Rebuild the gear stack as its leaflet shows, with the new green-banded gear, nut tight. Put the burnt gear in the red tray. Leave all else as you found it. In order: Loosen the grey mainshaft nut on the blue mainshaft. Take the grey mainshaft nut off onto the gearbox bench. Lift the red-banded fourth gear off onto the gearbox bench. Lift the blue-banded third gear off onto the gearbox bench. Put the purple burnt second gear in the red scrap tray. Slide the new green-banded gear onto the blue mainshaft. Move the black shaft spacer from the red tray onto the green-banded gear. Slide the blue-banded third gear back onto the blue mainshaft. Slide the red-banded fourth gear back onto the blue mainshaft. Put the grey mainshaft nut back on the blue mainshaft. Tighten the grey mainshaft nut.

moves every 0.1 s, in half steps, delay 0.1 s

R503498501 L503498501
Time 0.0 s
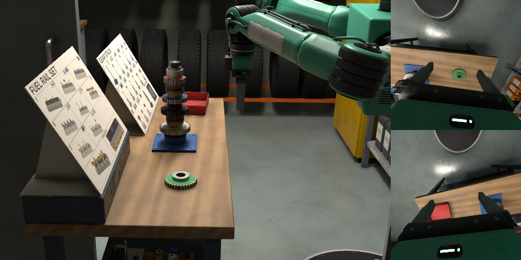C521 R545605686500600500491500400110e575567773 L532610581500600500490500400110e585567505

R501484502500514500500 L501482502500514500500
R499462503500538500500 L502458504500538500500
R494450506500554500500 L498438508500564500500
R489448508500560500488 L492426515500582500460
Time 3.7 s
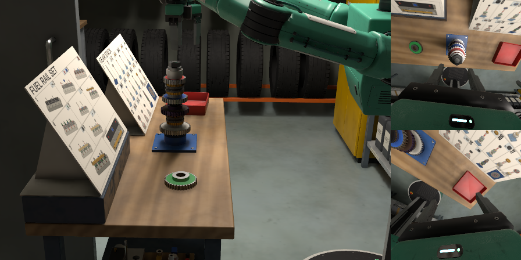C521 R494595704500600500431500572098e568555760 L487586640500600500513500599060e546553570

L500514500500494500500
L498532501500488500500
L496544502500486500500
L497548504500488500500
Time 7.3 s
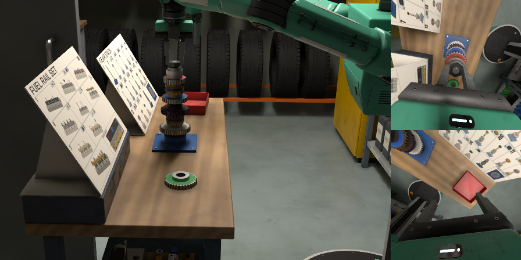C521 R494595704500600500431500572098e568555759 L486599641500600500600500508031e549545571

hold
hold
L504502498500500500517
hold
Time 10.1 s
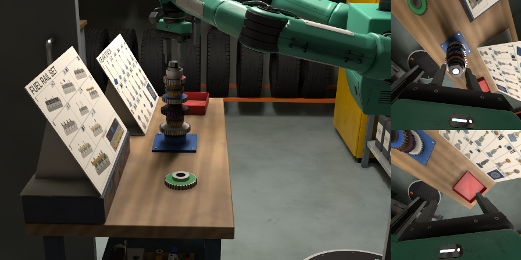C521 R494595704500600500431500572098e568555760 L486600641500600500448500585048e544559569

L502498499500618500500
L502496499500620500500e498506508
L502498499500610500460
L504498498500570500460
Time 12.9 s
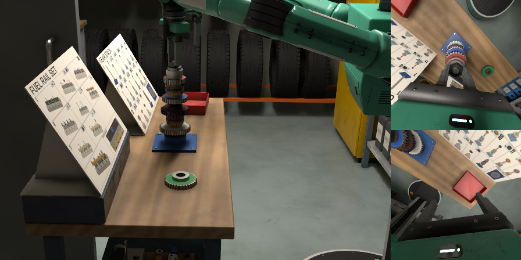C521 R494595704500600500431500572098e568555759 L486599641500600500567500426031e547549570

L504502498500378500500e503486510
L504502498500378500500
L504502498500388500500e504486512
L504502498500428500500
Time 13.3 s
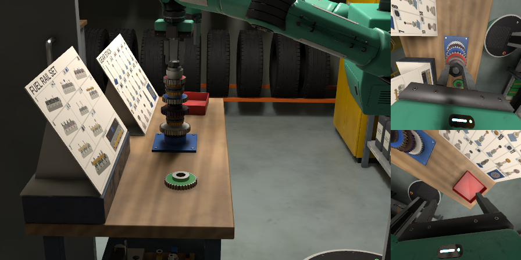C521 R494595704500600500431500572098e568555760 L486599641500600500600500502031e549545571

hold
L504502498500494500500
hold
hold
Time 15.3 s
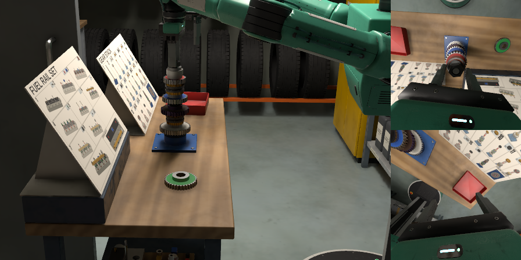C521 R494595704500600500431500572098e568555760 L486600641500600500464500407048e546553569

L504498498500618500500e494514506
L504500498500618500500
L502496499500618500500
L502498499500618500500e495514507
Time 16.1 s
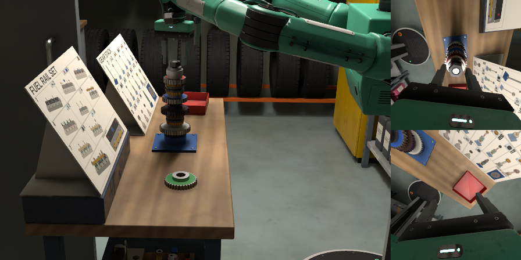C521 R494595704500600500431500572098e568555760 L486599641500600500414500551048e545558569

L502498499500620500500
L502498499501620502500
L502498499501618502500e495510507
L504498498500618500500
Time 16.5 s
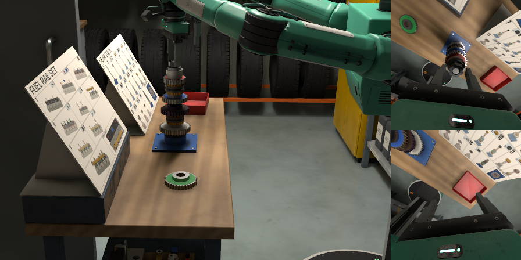C521 R494595704500600500431500572098e568555760 L486599641500600500485500599048e544560569

L504498498500610500460
L503500501500570500460e498506508
L503500501500526500460
L502500499501504502490
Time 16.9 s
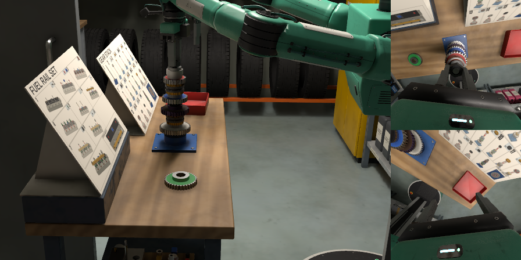C521 R494595704500600500431500572098e568555760 L486599641500600500537500593031e544561569

L502500499500490500490
L502500499500450500490
L502500499500408500500
L502500499500386500500e501492506
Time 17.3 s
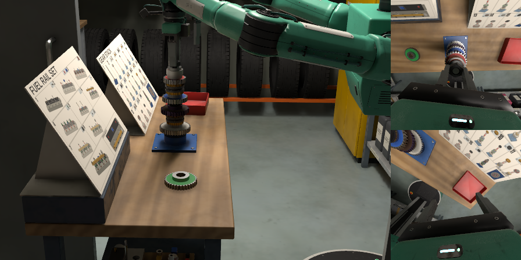C521 R494595704500600500431500572098e568555759 L486599641500600500504500600031e544561569

L502500499498380501500
L502500499498380501500
L502500499500380500500e502494504
L502500499500382500500
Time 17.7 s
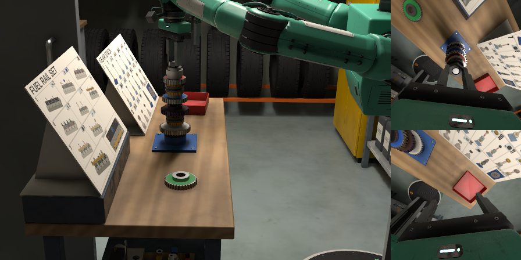C521 R494595704500600500431500572098e568555759 L486599641500600500426500567031e545558569

L504500498498380501500e501492506
L504500498500382500500
L504500498500382500500e501490506
L504500498500380500500
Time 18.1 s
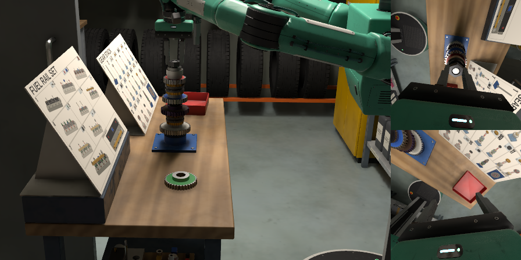C521 R494595704500600500431500572098e568555760 L486599641500600500401500487031e545556569

L504500498500380500500e502490508
L504500498500382500500
L504500498500382500500e502490508
L504500498500382500500
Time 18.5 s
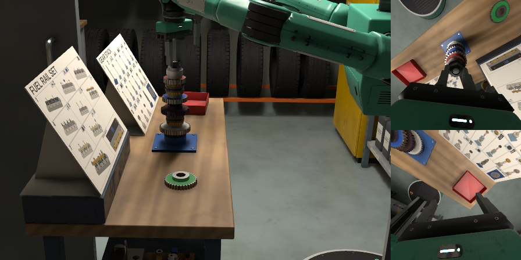C521 R494595704500600500431500572098e568555760 L486599641500600500438500422031e546554569

L504500498500380500500
L504500498500380500500e502490508
L504500498500382500500
L504500498500382500500e503486510
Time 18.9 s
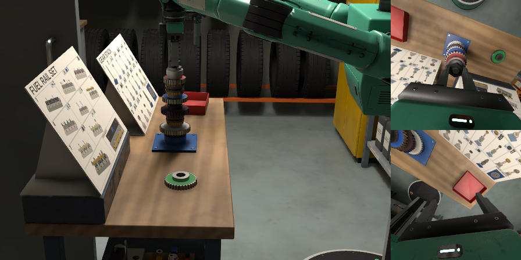C521 R494595704500600500431500572098e568555759 L486599641500600500531500405031e547550570

L504500498500382500500
L504500500500380500500
L504500500500382500500e503486510
L504500500500382500500
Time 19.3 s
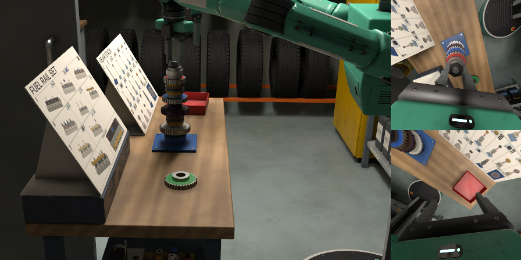C521 R494595704500600500431500572098e568555759 L486599641500600500593500463031e548547570

L504500500500390500500
L504500498500428500500e503492510
hold
L504500498500496500500
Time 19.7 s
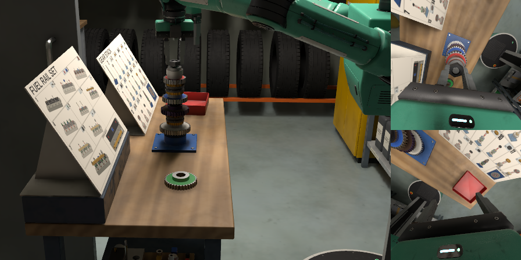C521 R494595704500600500431500572098e568555759 L486599641500600500599500515031e549544571

hold
L503500501500500500517
hold
hold
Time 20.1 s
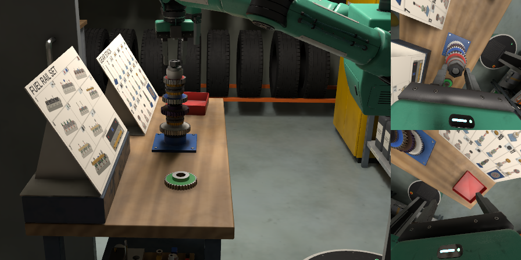C521 R494595704500600500431500572098e568555759 L486599641500600500599500516048e549544571

L504496498
L504496498500510500500
L504498498500550500500
L502498499500592500500
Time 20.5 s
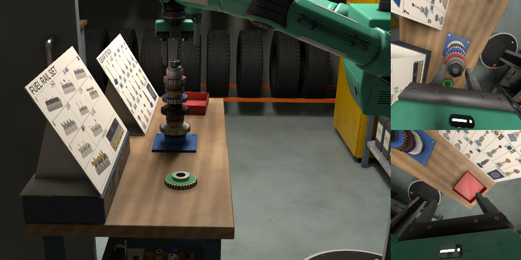C521 R494595704500600500431500572098e568555759 L486599641500600500600500501048e549545571

L502500499500614500500e493522499
L502498499500618500500
L504498498500618500500e494518501
L504498498500618500500
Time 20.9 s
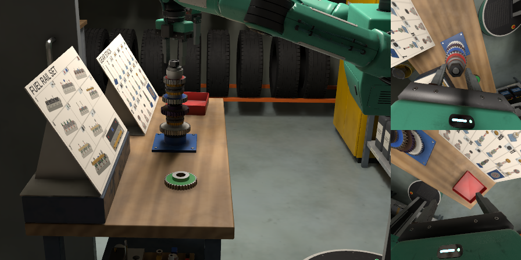C521 R494595704500600500431500572098e568555760 L486599641500600500566500425048e547549570

L502498499500618500500
L502498499500618500500e492518506
L502500499500618500500
L504498500500620500500e494514506
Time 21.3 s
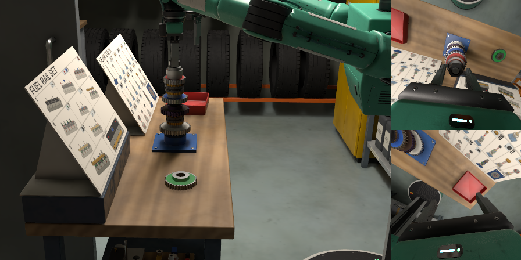C521 R494595704500600500431500572098e568555760 L486599641500600500486500401048e546552569

L504498500500620500500
L504498498500618500500e493514508
L502500499500618500500
L502496499498618501500
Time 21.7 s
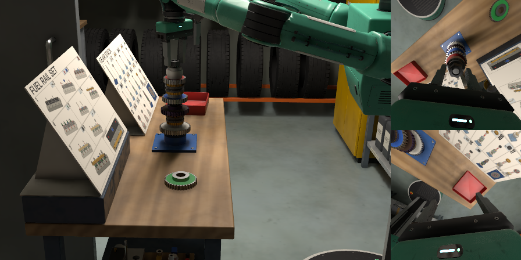C521 R494595704500600500431500572098e568555760 L486599641500600500415500447048e545555569

L504498498498620501500e495512507
L504498498500618500500
L502498499500618500500e497510506
L502498499500618500500
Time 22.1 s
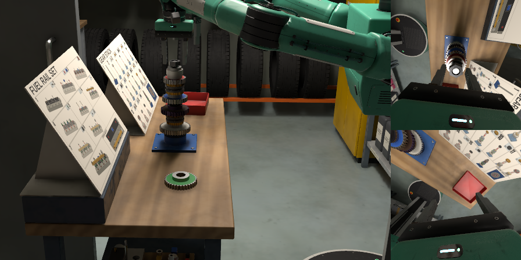C521 R494595704500600500431500572098e568555760 L486599641500600500402500521048e545557569

L503498501500618500500
L504498498500618500500e495512507
L502498499500620500500
L502498499500618500500e498508505
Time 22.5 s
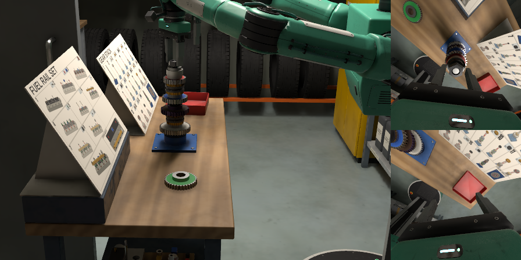C521 R494595704500600500431500572098e568555760 L486599641500600500463500593048e544559569

L504500500500618500500
L504496500500610500460
L502498499500572500460e498506505
L502500499500526500460
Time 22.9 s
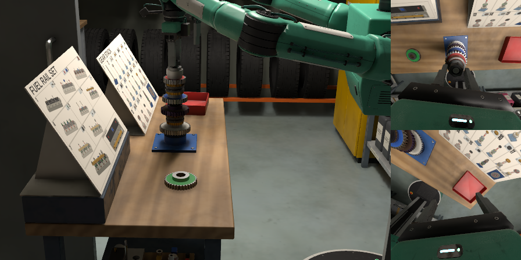C521 R494595704500600500431500572098e568555760 L486599641500600500535500594031e544561569

L502502499501504502490
L502502499500492500490
L502502499500450500490
L502502499501406502500e498500505
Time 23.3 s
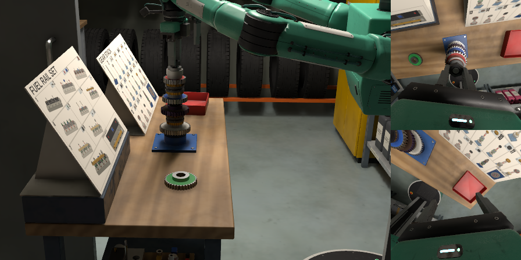C521 R494595704500600500431500572098e568555760 L486599641500600500523500597031e544560569

L502502499500384500500
L502502499500380500500e501492506
L502502499501380502500
L502502499500380500500
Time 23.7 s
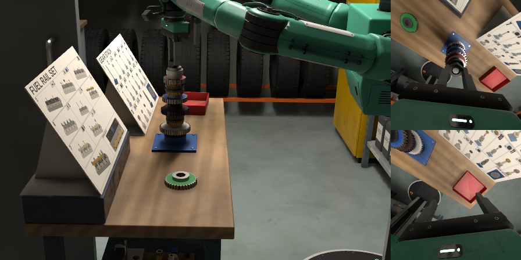C521 R494595704500600500431500572098e568555759 L486599641500600500442500582031e544558569

L502502499500380500500e501492506
L504502498500380500500
L504502498500378500500
L504502498500378500500e501492506
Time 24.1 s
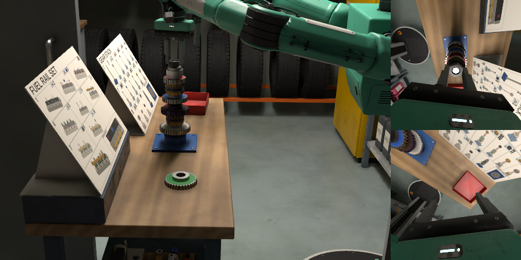C521 R494595704500600500431500572098e568555759 L486599642500600500400500508031e545557569

L504502498500380500500
L504502498500380500500
L504502498500380500500e501490506
L504502498500380500500
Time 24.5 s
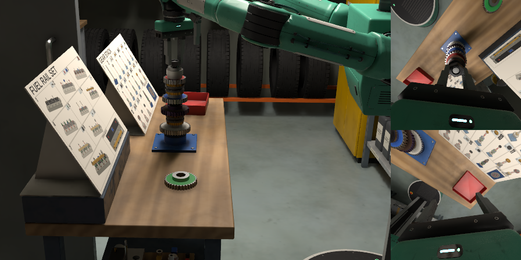C521 R494595704500600500431500572098e568555759 L486599641500600500430500429031e546554569

L504502498500380500500
L504502498500380500500e502490508
L504502498500380500500
L504502498500380500500
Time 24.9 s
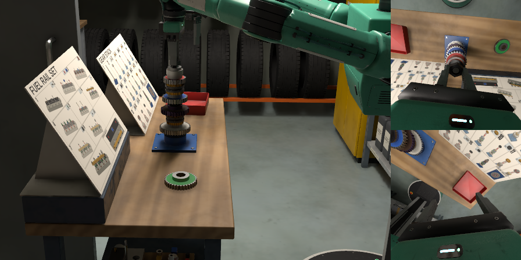C521 R494595704500600500431500572098e568555760 L486599641500600500509500400031e547551569

L504502498500380500500e501488511
L504502498500380500500
L504502500500380500500e503486510
L504502500500380500500
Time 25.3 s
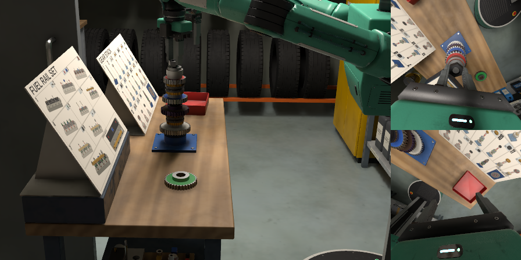C521 R494595704500600500431500572098e568555759 L486599641500600500582500443031e548548570

L504502500500380500500
L504502500500388500500e504488512
L504502498500428500500
hold
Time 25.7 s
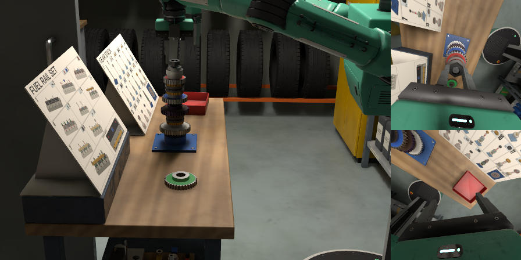C521 R494595704500600500431500572098e568555759 L486599641500600500600500510031e549545571

hold
hold
L503502501500500500517
hold
hold
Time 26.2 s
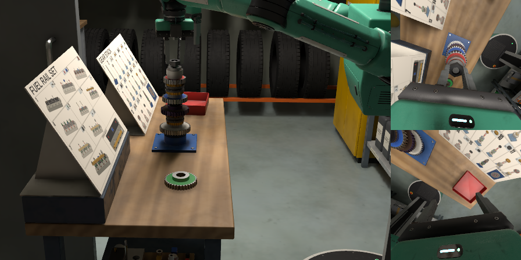C521 R494595704500600500431500572098e568555759 L486599641500600500599500515045e549545571

L504498498
L504496498500526500500
L504496498500572500500
L502498499500606500500e492518502
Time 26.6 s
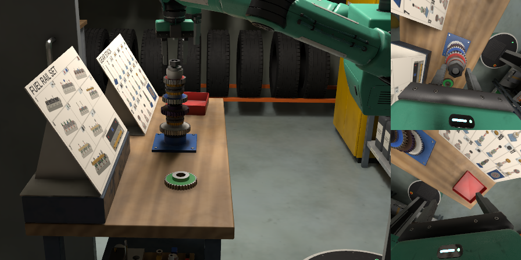C521 R494595704500600500431500572098e568555759 L486599641500600500600500501048e548546571

L502500499500618500500
L502498499500618500500
L504500498500618500500e493520504
L504498498500618500500
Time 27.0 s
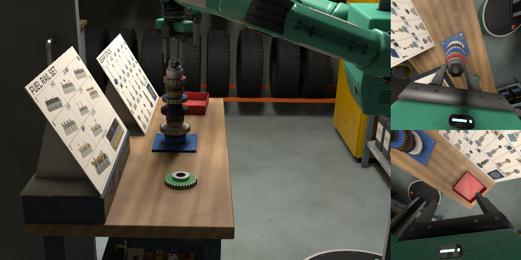C521 R494595704500600500431500572098e568555760 L486599641500600500566500425048e547549570

L504496500500618500500e494516506
L502498499500618500500
L502498499500618500500e492516506
L504500498500620500500
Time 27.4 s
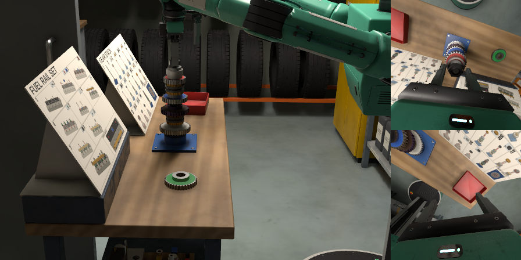C521 R494595704500600500431500572098e568555759 L486599641500600500497500400048e546552569

L504498498500620500500
L502500499498618501500e497514506
L502498499498616501500
L504496500500618500500
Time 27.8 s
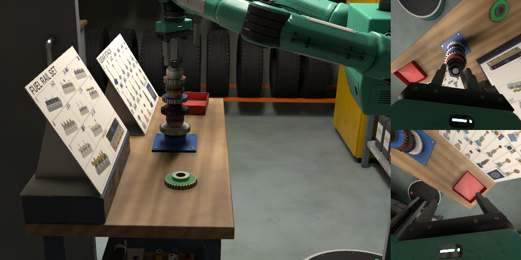C521 R494595704500600500431500572098e568555760 L486599641500600500421500439048e546555569

L504498500500620500500e495512507
L502498499500618500500
L502496499500620500500
L502498499500620500500e495512507
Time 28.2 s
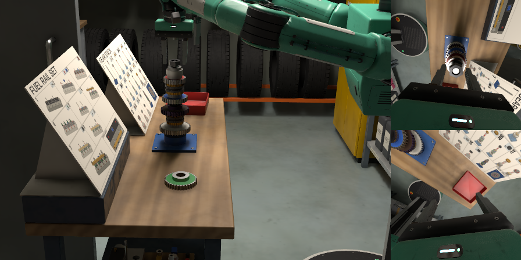C521 R494595704500600500431500572098e568555759 L486599641500600500405500531048e545558569

L502500499500620500500
L504498498500618500500e497508506
L504500500500618500500
L502496499501618502500
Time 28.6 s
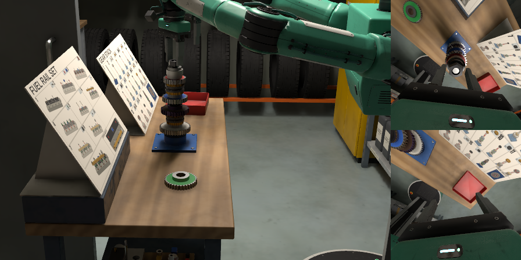C521 R494595704500600500431500572098e568555760 L486599641500600500463500593048e544559569

L502498499500620500500e498510505
L504498498500592500460
L504500500500546500460
L503500501500514500462
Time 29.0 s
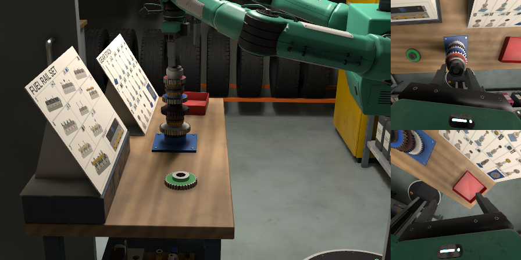C521 R494595704500600500431500572098e568555760 L486599641500600500535500594032e544560569

L502500499
L502500499501474502500
L502500499500430500500e499496507
L502500499500398500500
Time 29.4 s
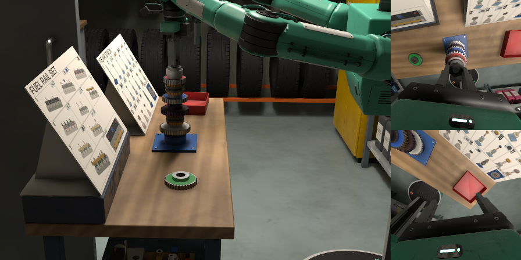C521 R494595704500600500431500572098e568555760 L486599641500600500524500597031e544560569

L502500499500388500500
L502500499500386500500e501492506
L502500499500386500500
L502500499500386500500
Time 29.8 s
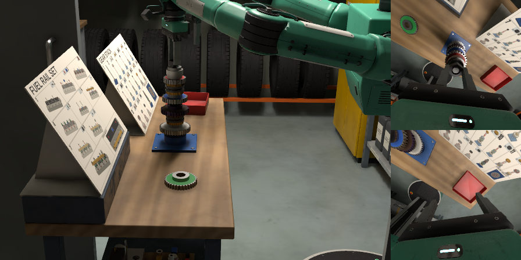C521 R494595704500600500431500572098e568555759 L486599641500600500446500584031e544558569

L502500499500388500500e501492506
L504500498500388500500
L504500498500388500500
L504500498500386500500e502494504
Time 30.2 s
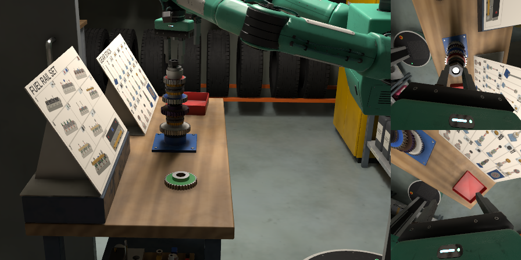C521 R494595704500600500431500572098e568555759 L486599642500600500402500518031e545557569

L504500498500386500500
L504500498500388500500
L504500498500388500500e500490509
L504500498500388500500
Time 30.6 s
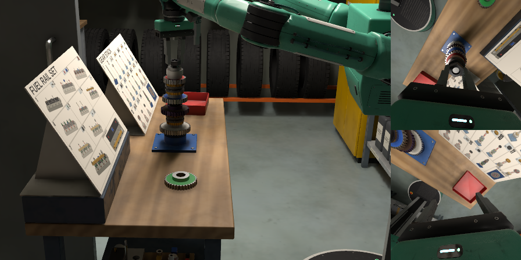C521 R494595704500600500431500572098e568555760 L486598641500600500415500447031e545555569

L504500498500388500500
L504500498500388500500e500492509
L504500498500386500500
L504500498500386500500e501488511
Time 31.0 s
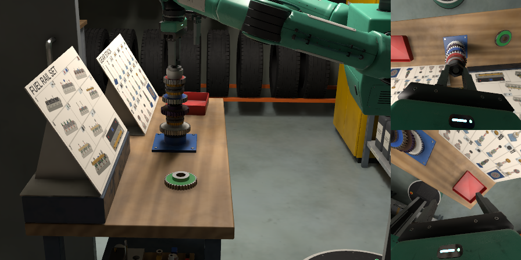C521 R494595704500600500431500572098e568555760 L486598641500600500492500400031e546552569

L504500498500388500500
L504500498500386500500
L504500498500388500500e503488510
L504500500500388500500
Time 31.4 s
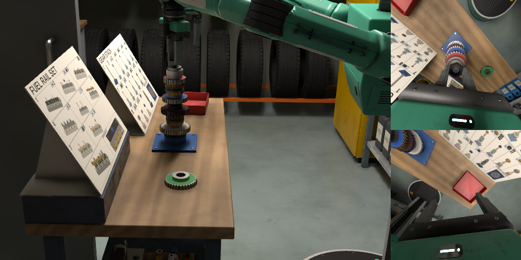C521 R494595704500600500431500572098e568555759 L486598641500600500568500427031e547548570

L504500500500386500500
L504492500500412500500e501488511
L504476498500458500500e504484512
L512462484500500500500
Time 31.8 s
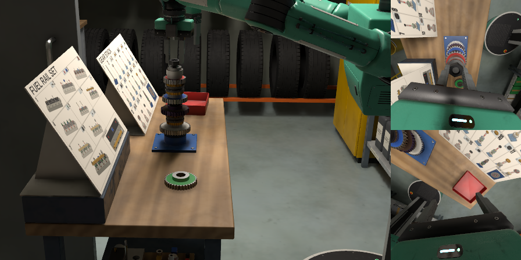C521 R494595704500600500431500572098e568555759 L486598641500600500599500484031e548546571

L527462461500530500500
L540474435500552500500
L551494421500566500500e522506414
L552518418502574499500e523518411
